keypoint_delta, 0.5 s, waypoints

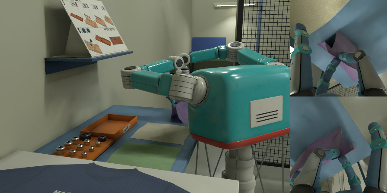R 222 383 1737, 0 100 0, 98 0 -21, 0, tips 0 -6 121, 75 0 122, 0 7 121, -80 0 120. L 156 383 1560, 1 100 0, -98 1 21, 0, tips 0 9 120, 80 0 120, 0 -4 119, -76 0 122. Base. Camera 488, 0 22 98, 100 1 0

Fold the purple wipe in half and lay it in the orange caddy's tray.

R500470500500500493501500505t500509495i500500500m500486492r497500498 L501470501498499492499500504t500493496i504500497m500511493r500500500 B500500500
